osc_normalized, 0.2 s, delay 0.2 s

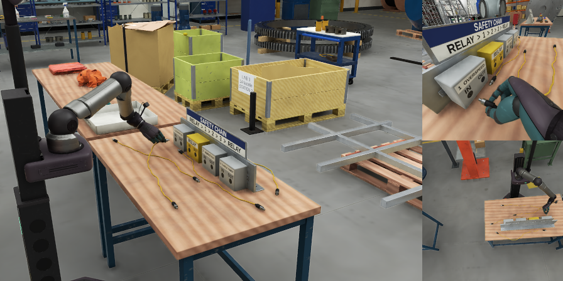R 608 334 49, 62 13 -78, 20 -98 -1, 4, tips 15 34 124, 16 60 125, 7 45 63, -10 43 56, -22 42 51. Base. Camera -187 -1751 915, 43 83 -37, 89 -46 0

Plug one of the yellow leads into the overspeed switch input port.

[0.010, 0.001, -0.001, 0.000, 0.000, 0.000, 1.00, 0.000, 0.000, 0.000, 0.000, 0.000, 0.000, 0.000, 0.000, 0.000, 0.000, 0.000, 0.000, 0.000, 0.000, 0.000, 0.000, 0.000, 0.000]
